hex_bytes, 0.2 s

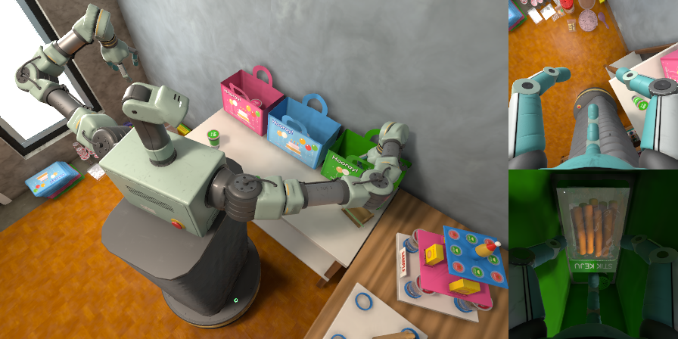R 476 937 629, 0 100 0, -94 -1 -33, 75, tips 0 -48 147, 42 24 146, -34 20 146. L -508 659 935, -6 95 30, 65 -19 74, 71, tips 0 44 146, 38 -22 147, -38 -22 146. Base. Camera 1033, 0 82 57, 100 0 0

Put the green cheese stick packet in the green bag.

8027FC93480080080094F8008008008008008008008008008008008008008008007FE800800800800800800800800800800800800
